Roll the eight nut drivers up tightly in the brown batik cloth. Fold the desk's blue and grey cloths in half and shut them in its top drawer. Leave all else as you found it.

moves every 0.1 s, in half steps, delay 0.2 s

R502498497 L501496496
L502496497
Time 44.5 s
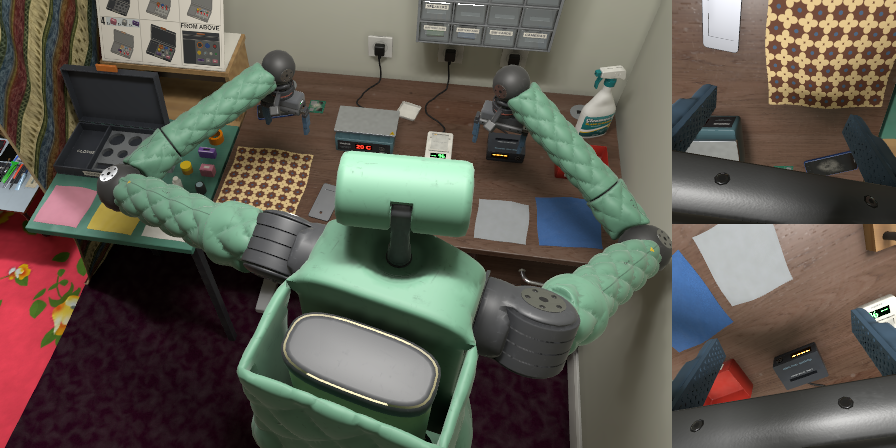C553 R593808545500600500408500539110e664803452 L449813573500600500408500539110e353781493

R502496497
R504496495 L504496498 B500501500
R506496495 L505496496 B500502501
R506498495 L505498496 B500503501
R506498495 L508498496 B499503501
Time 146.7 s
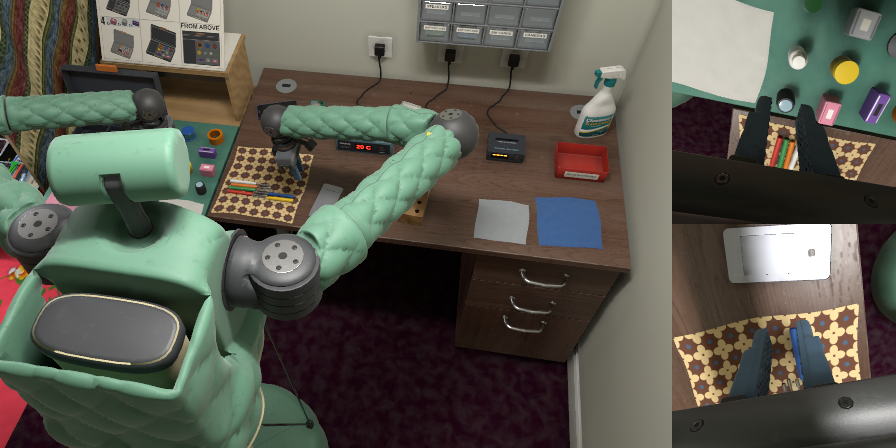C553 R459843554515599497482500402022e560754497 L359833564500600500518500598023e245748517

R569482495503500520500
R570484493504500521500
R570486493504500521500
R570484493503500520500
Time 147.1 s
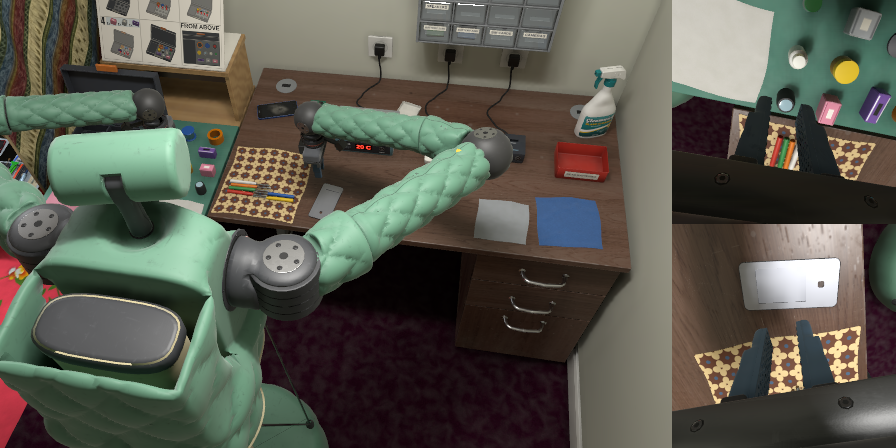C553 R474840553501600500482500402022e575754479 L359833564500600500519500598023e245748517

R572484494504500518500e540496430
R571484496504500518500
R568482494504500518500
R568484494503500520500
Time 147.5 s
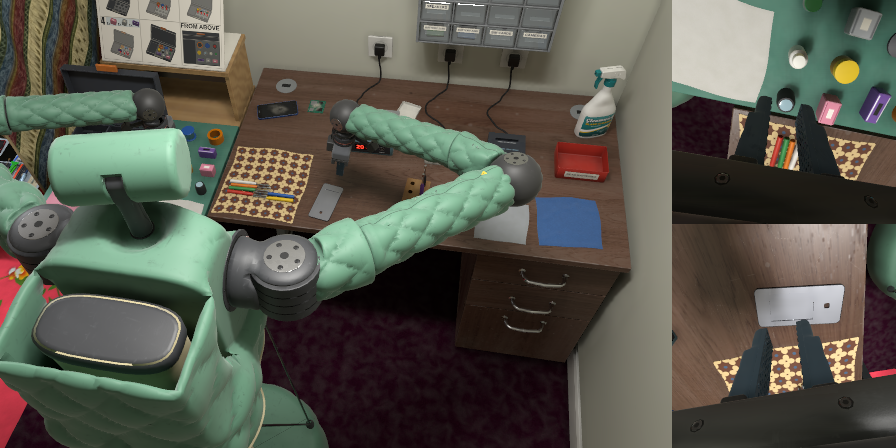C553 R492836552484599503482500402022e585753461 L359832564500600500519500598023e245748517

R569484495503500520500
R570484493505500519500
R568484494505500519500
R566484495503500520500e514496455
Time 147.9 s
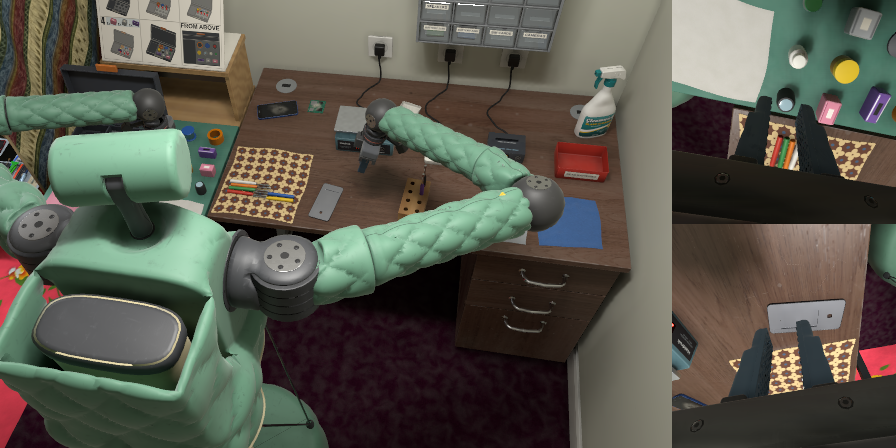C553 R505833552471596505482500402022e592754444 L359832564500600500519500598023e245748517

R568484494503500520500
R568484494504500518500
R568486494503500520500
R562486494504500518500
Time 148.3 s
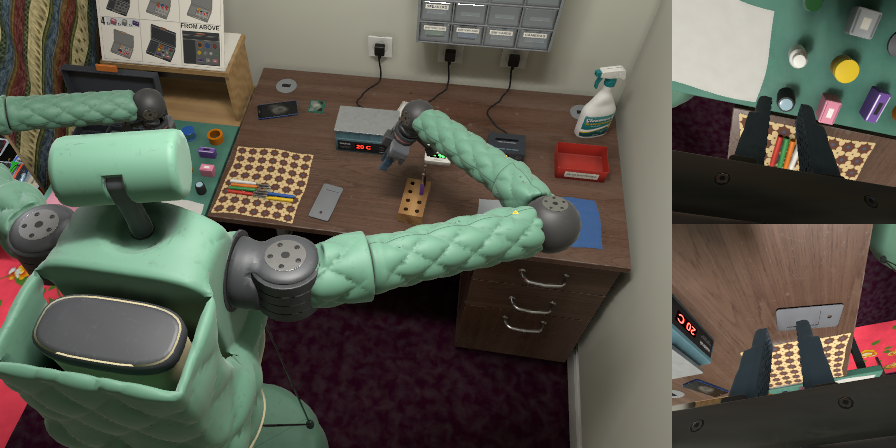C553 R521830551457590508482500402022e596753432 L359832564500600500519500598023e245748517

R559492492504500518500
R553498493504500518500
R549504492504500515500
R542506491502500514500
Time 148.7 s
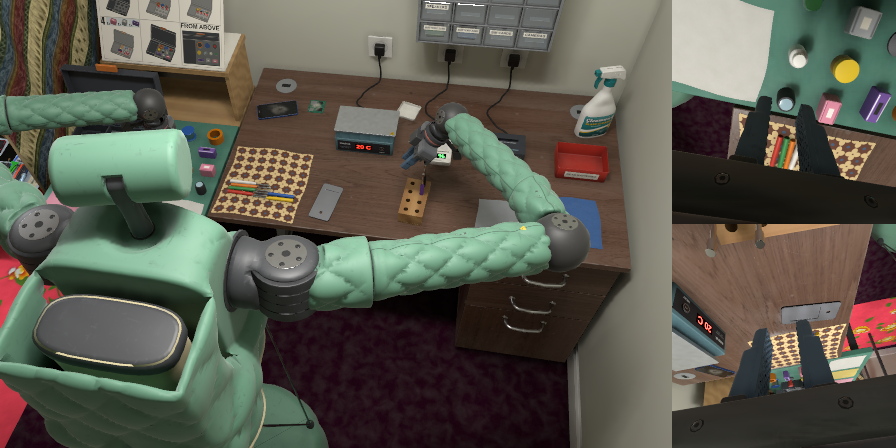C553 R535829549444583510482500402022e597754423 L359832564500600500519500598023e245748517

R541510489502502514500e500508497
R543510490504502515500e500504500
R540510490504500515500
R540510490502500514500
